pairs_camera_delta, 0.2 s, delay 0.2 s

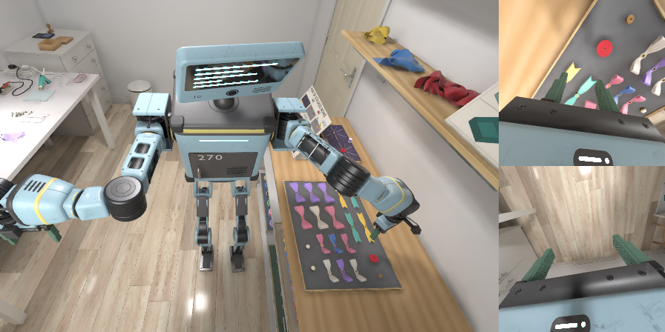R -654 223 767, -8 72 69, 99 -1 13, 110. L 529 277 1028, -8 71 70, -87 28 -39, 52. Base. Camera 969, 8 -72 -69

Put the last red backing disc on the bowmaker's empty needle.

R: position x=+0 y=+0 z=+0 | L: position x=-11 y=+68 z=-22 rotation rx=-0.6 ry=+1.6 rz=+1.4
